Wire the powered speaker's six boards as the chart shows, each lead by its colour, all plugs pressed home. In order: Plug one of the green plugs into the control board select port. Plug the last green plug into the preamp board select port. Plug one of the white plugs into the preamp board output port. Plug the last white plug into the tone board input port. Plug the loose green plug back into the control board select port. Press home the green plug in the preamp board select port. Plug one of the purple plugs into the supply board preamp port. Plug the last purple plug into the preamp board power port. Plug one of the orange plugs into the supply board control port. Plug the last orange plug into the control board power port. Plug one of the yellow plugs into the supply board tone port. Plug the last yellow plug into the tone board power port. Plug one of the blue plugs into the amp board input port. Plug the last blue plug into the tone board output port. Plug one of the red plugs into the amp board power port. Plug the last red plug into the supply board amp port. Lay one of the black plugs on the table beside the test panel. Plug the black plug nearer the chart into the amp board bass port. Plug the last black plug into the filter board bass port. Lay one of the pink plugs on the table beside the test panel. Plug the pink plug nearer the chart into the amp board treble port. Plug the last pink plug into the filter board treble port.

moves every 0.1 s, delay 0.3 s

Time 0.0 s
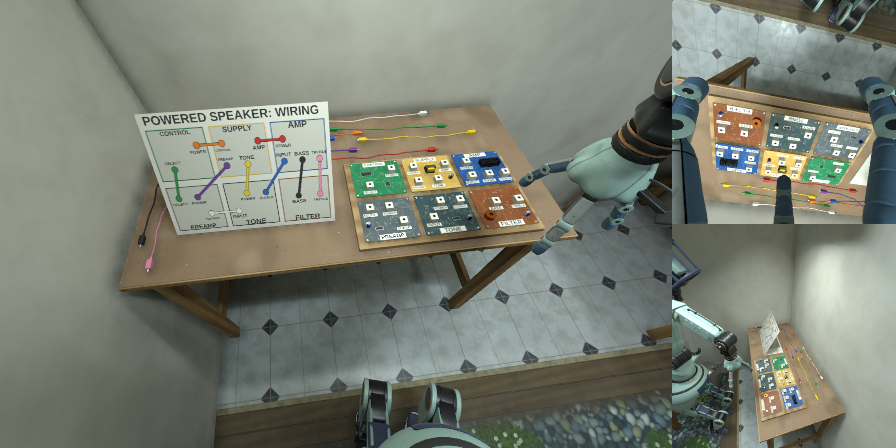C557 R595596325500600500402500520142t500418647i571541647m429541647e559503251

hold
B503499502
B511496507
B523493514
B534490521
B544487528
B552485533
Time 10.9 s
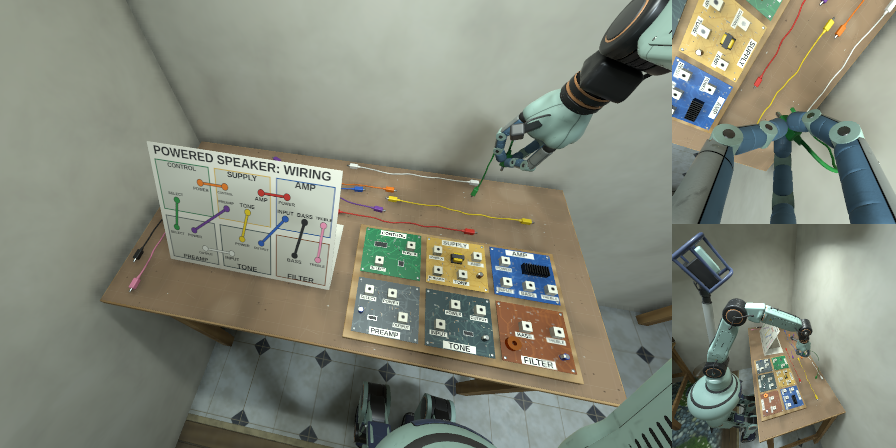C557 R580596356488597520519482597004t500495644i512505646m489505646e562507264

R455524486506511500500m523495486
R458525485506509497500
R463523484506507495500
R468520483507505494500t500501500m523496486
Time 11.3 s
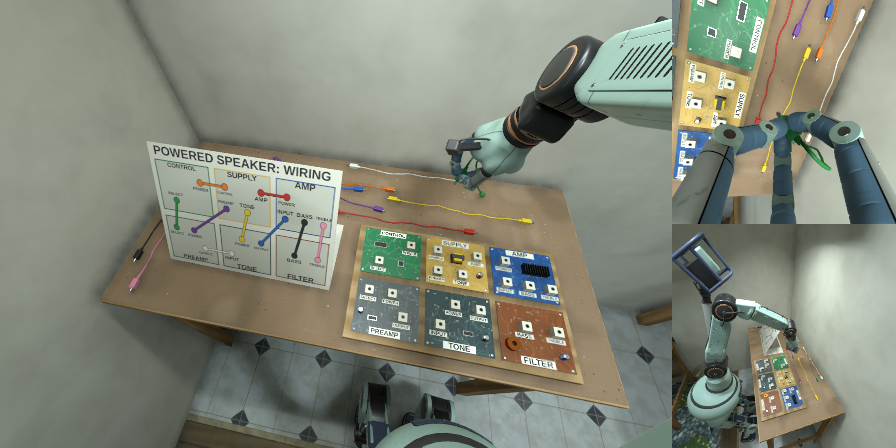C557 R560605352488594531541476588004t500495644i512505646m489505646e556504256

R471517483507505493500
R475517483506504492500m524496486
R479517484505503492500
R481518484505503492500i476496486
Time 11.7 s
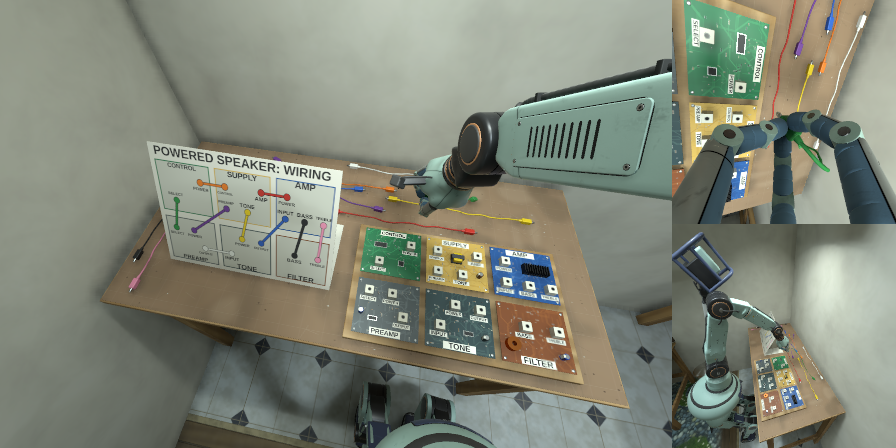C557 R544614345499591541547464581004t500495644i512505646m489505646e553502252

R480521483506503491500
R479526481507503489500
R480529483507503488500
R483529486507503490500
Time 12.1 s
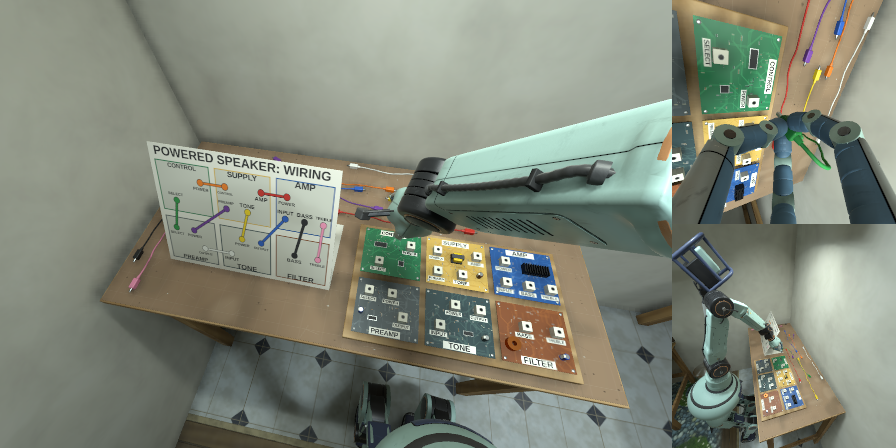C557 R535622337513587548545452575004t500495644i512505646m489505646e549503255

R488527490505502493500
R493523494503501496500
R497520497501501498500
R499516499
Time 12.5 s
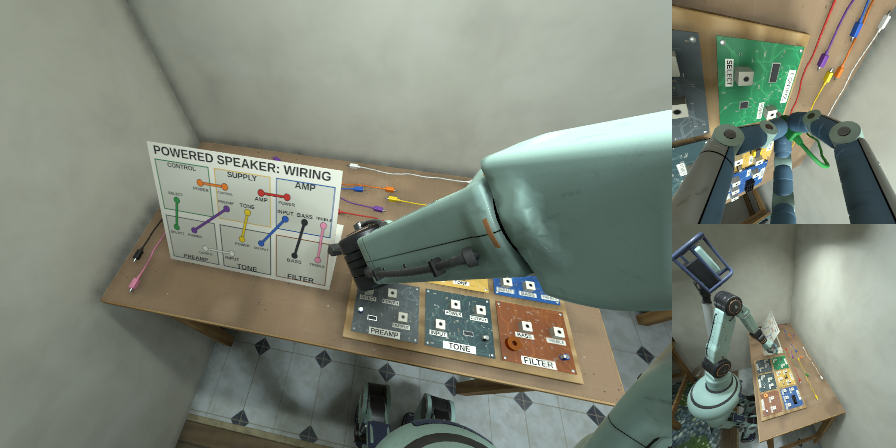C557 R528634330528579555539438568004t500495644i512505646m489505646e537509267

R500511500
R501508500
R501505500
hold
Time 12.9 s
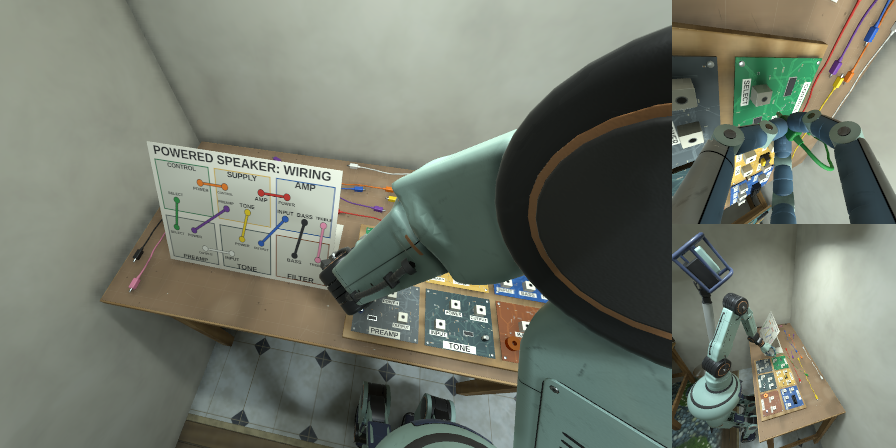C557 R526642329531577556538436567004t500495644i512505646m489505646e531514274

hold
R500501499
R499504499499499499500
R498506499
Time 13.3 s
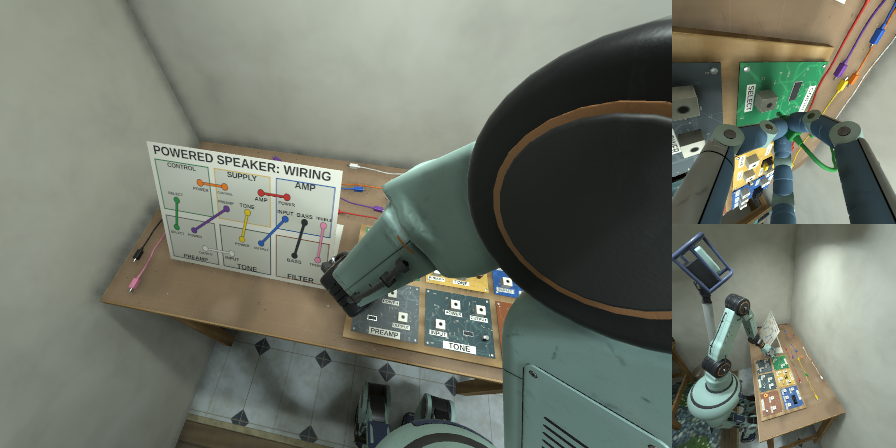C557 R526644329531577556538436567004t500495644i512505646m489505646e531515275

R499507499
R500507500500499500500
R500506500
R500505500
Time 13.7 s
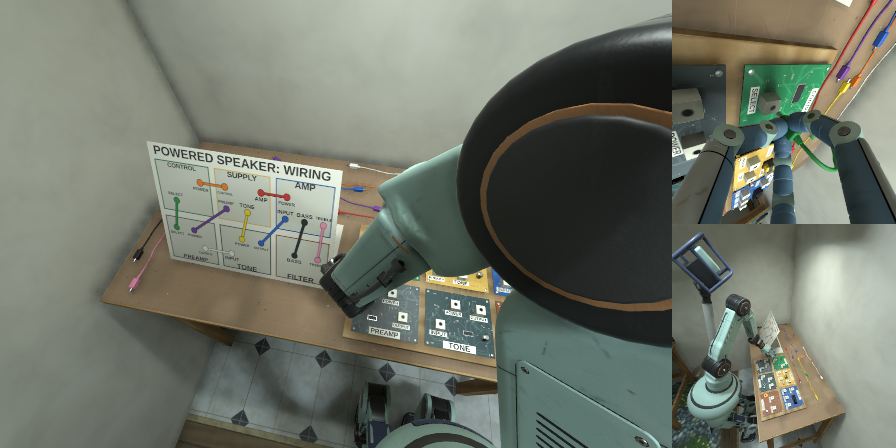C557 R526646329531577555537436568004t500495644i512505646m489505646e529516276

R500504500
R500504500
hold
hold
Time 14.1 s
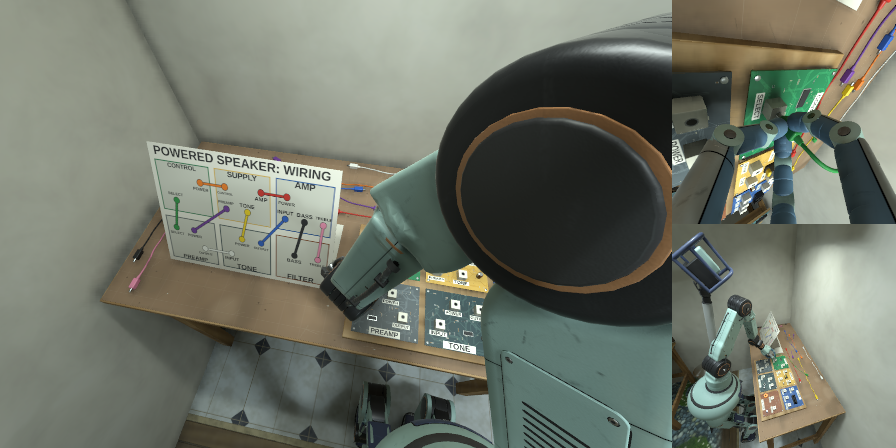C557 R526648329531577556536436568004t500495644i512506646m489505646e528518278

hold
Rt500504497i468490476m532490476
R500503501t500505497i467489475m533489475
R500504501i468490476m532491477
